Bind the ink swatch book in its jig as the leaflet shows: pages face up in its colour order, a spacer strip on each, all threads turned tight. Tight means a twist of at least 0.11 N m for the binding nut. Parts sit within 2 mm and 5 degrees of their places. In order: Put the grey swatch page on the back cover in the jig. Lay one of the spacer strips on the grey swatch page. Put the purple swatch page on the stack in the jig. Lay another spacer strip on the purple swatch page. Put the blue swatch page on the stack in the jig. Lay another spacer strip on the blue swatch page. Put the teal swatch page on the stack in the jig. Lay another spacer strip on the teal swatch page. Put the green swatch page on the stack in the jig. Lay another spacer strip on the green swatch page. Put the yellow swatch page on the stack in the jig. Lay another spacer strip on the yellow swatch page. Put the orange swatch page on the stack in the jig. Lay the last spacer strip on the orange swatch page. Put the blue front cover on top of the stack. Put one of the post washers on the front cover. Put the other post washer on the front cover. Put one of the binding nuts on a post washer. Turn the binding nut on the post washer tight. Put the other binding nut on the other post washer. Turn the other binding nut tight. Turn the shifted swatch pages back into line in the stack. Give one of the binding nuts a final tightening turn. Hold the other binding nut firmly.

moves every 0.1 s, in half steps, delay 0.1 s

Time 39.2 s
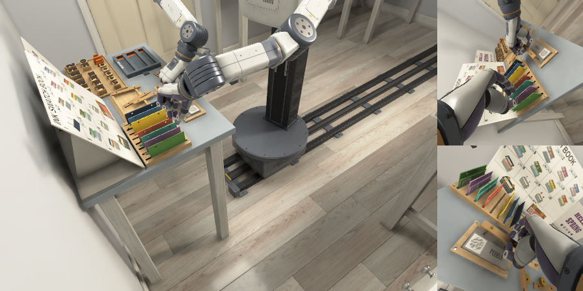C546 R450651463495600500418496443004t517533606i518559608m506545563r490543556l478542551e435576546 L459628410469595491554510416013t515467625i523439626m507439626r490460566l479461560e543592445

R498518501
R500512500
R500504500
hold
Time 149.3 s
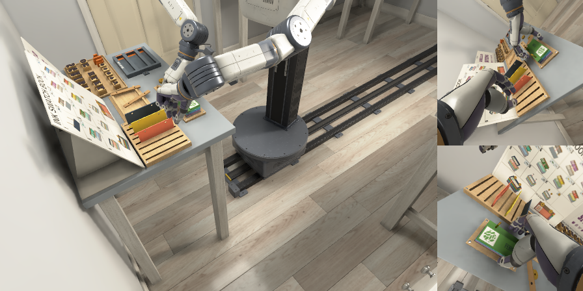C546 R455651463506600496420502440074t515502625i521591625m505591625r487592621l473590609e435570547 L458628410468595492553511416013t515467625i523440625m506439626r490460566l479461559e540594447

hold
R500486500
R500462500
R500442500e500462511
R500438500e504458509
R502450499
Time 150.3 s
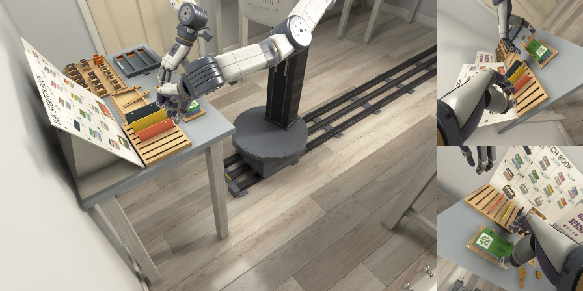C546 R456638463506600496420503440074t515502625i521591625m505591625r487592621l473590609e435562549 L458628410468595492553511416013t515467625i523440625m506439626r490460566l479461559e540594447

Ri500501500m499499500
Rt500497500i498504501m499488498r500493500l500502499
Rt500491500i496509500m500468483r501469490l502484502
Rt500488499i495511499m502457461r502451467l505457489
Rt500490498i496509498m502469456r502460451l506451464
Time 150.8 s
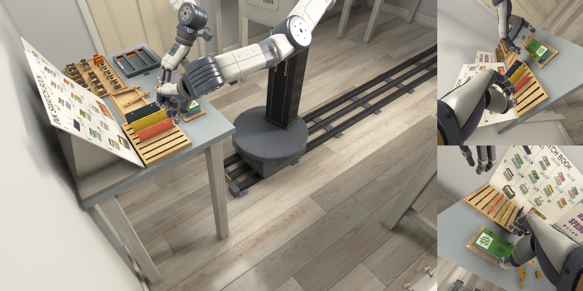C546 R456638463506600496420502440072t515496625i518599626m504566615r488569616l475578612e435562549 L458628410468595492553511416013t515467625i523440625m506439626r490460566l479461559e540594447

Rm502486470r502482461l503471449
Rt500497499r501497481l500495466
Rm500499495l499504486
Rr500500498l500501496
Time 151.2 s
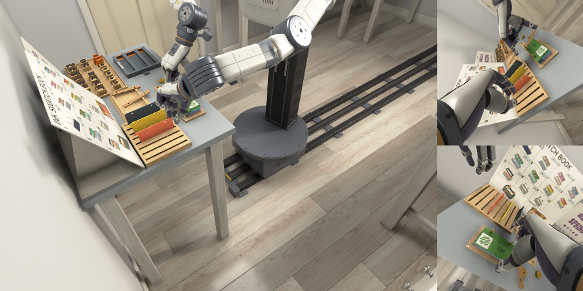C546 R456638463506600496420502440072t515488623i515606624m506543576r490540570l479538563e435562549 L458628410468595492553511416013t515467625i523440625m506439626r490460566l479461559e540594447

Rr500501496l500500497
R488500503501488502500t500516501i500489501
R467502509499466503500t500517500i500489502r500500498
R448502515499448503500t500515497i500487500
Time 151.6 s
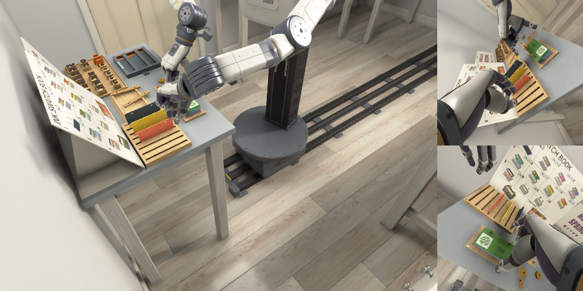C546 R454638464505600497423502436060t515496624i515598625m506544574r490541566l478539560e433562553 L458628410468595492553511416013t515467625i523440625m506439626r490460566l479461559e540594447

R439504517498442501500t500510491i500488490e458510572
R441502516498440501500t501511484i500488487e467506563
R443502515499440503500t501510486i501489484
R446502516499442503500t501511491i501490491
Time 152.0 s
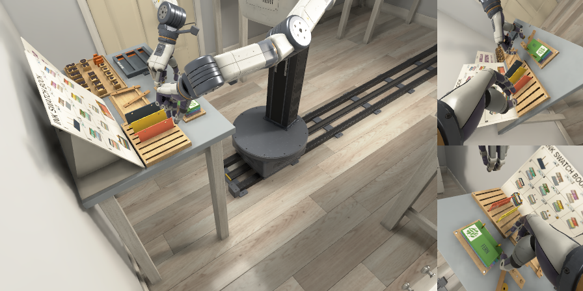C546 R442639467505600498455501411034t516513612i515581614m506544574r490540566l478539560e425564566 L458628410468595492553511416013t515467625i523440625m506439626r490460566l479461559e540594447

R446504516499442503500t501510497i502490496
R445502514499444503500t501505499i501494499
R445502514499444503500t500501500i501495500
R447502513499444503500i500496500e485572524
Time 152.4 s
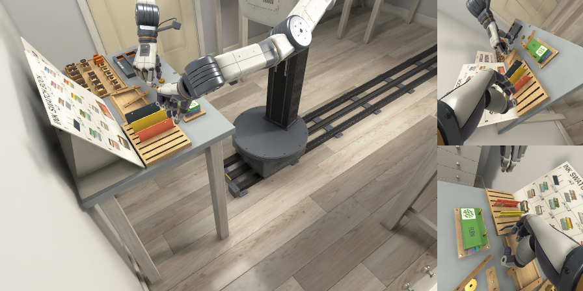C546 R431639470504600500493500400019t517523606i517570608m506544574r490540566l478539560e421570573 L458628410468595492553511416013t515467625i523440625m506439626r490460566l479461559e540594447

R443504515499440503500t500501500
R442504518499440503500t500504500
R444504517499438503500t500501500
R448510515499440503500t500502499i501497498m500500499r500500498l501500499
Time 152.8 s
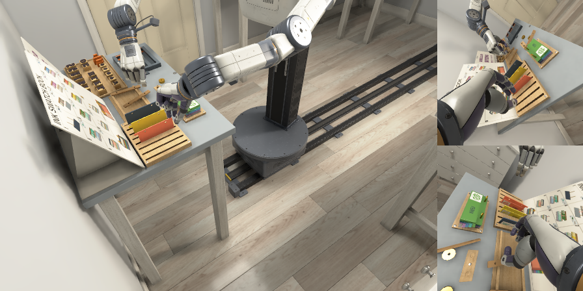C546 R420640473502600500533500406016t517525606i517567608m506543574r490540566l478539560e420584574 L458628410468595492553511416013t515467625i523440625m506439626r490460566l479461559e540593447

R449524512499442503500t500499500i500499500m501500500r500500499l501500500
R457540511499452503500t500502499i500497499m500500499l500500499
R476558506499472503500t500502501i499501501m500500501r500500501l500500501
R491558504e508524479
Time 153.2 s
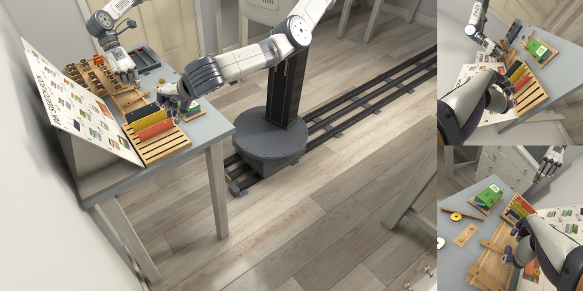C546 R410646475501600500565499424013t517526606i518565607m506543573r490540565l479539559e424591564 L458628410468595492553511416013t515467625i523440625m506439626r490460566l479461559e540593447

R498534501
Ri500501500
hold
R500500500
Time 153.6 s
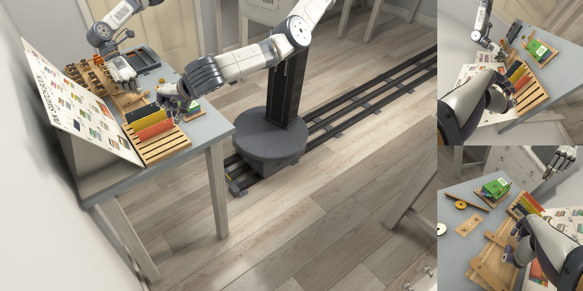C546 R410652475500600500566499425013t517527607i517567608m506543574r490540566l479539560e425593564 L458628410468595492553511416013t515467625i523440625m506439626r490460566l479461559e540593447

R500508500
R500522500
R500534500
R500534500
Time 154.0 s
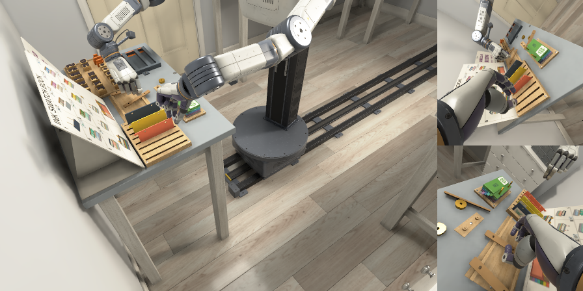C546 R410655475500600500566500425013t517527607i517567608m506543574r490540566l479539560e425595563 L458628410468595492553511416013t515467625i523440625m506439626r490460566l479461559e540593447

R500528500
R500520500
R500516500
hold
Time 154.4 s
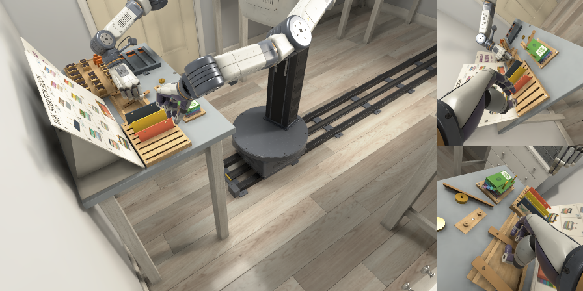C546 R410660475500600500566500425013t517527607i517567608m506543574r490540566l479539560e426597562 L458628410468595492553511416013t515467625i523440625m506439626r490460566l479461559e540593447

hold
R500500500
hold
Rt501505500i501495500
hold
Ri500495500
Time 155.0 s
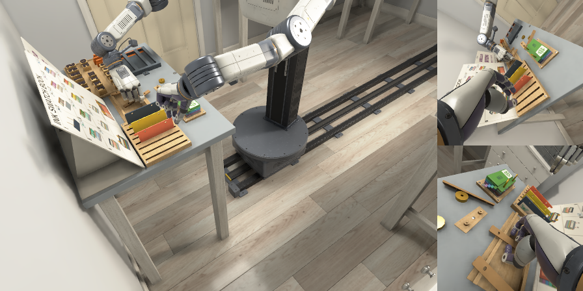C546 R410661475500600500566500425009t517530607i518565608m506543574r490540566l479539560e426598562 L458628410468595492553511416013t515467625i523440625m506439626r490460566l479461559e540593447

Ri500495500
Ri501495500
Rt500502500i501495500
Rt500499499i500499499l500500499
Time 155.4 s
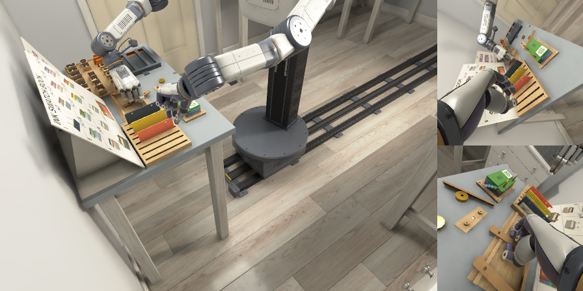C546 R410661475500600500566500425004t518532607i519559608m506543574r490540566l479539560e426598562 L458628410468595492553511416013t515467625i523440625m506439626r490460566l479461559e540593447

Rt500502497i500497497m500500498r500500498l500500498
Rm500500497r500500497l501500497
Rt500505498i500496498m500500497r500500497
Ri501495498m500500497r500500497l501500497
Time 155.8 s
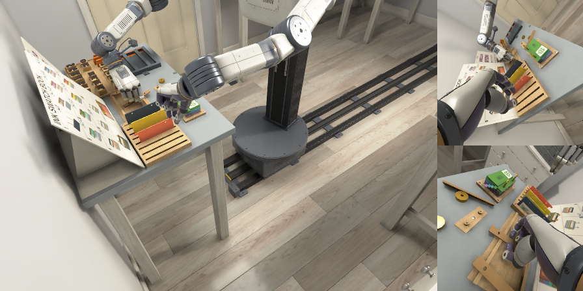C546 R409661475500600500566500425004t518532606i518559607m506543572r490540564l479539558e426598562 L458628410468595492553511416013t515467625i523440625m506439626r490460566l479461559e540594447

Rt500505498i501494498m500500497r500500497
Ri501493497m500500497r500500497l500500498
R500498500t500506497m500500497r500501497l500501498
R500488500t501507497i502492496m500500497l500501498
